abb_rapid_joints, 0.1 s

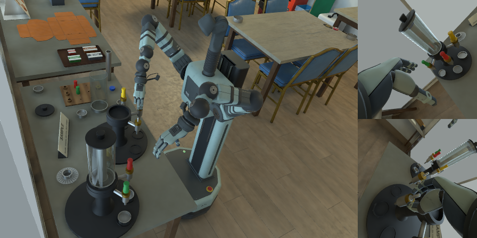R joints 144 37 54 127 28 -12 -52, 408 -41 967, 2 4 -100, 50 87 5, 23, tips 12 22 104, 20 57 105, 5 57 106, -8 34 55. L joints 169 41 27 80 64 -34 -58, 501 400 1140, 0 -1 -100, -100 -6 0, 81, tips 13 10 103, 18 -89 104, 3 -89 105, -11 -90 102. Torso joints 625. Base. Camera 918 996 1939, -45 -60 -66, -87 47 16
T_ROB_R: MoveAbsJ [143.9,36.9,54.1,126.7,28.3,-11.9,-51.9], vmax, fine, tool0;
T_ROB_R: g_MoveTo 22.7;
T_ROB_R: Set_thumb [12.3,21.8,104.5];
T_ROB_R: Set_index [19.7,57.1,105.4];
T_ROB_R: Set_middle [5.3,57.1,105.6];
T_ROB_R: Set_ring [-8.2,33.9,55.0];
T_ROB_L: MoveAbsJ [168.6,41.2,26.8,79.5,63.9,-33.8,-58.1], vmax, fine, tool0;
T_ROB_L: g_MoveTo 80.6;
T_ROB_L: Set_thumb [12.6,10.3,103.3];
T_ROB_L: Set_index [17.7,-89.0,104.3];
T_ROB_L: Set_middle [3.4,-89.5,105.3];
T_ROB_L: Set_ring [-10.6,-90.1,102.1];
Set_torso [624.9];
Set_base [0.0,0.0,0.0];

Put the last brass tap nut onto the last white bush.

T_ROB_R: MoveAbsJ [145.1,37.0,54.6,126.2,28.7,-13.6,-51.2], vmax, fine, tool0;
T_ROB_R: g_MoveTo 23.1;
T_ROB_R: Set_thumb [12.4,21.6,104.5];
T_ROB_R: Set_index [19.8,57.6,105.4];
T_ROB_R: Set_middle [5.3,57.0,105.7];
T_ROB_R: Set_ring [-8.2,33.9,55.2];
T_ROB_L: MoveAbsJ [168.6,41.2,26.8,79.6,63.9,-33.8,-58.1], vmax, fine, tool0;
Set_base [-0.1,-0.1,0.0];
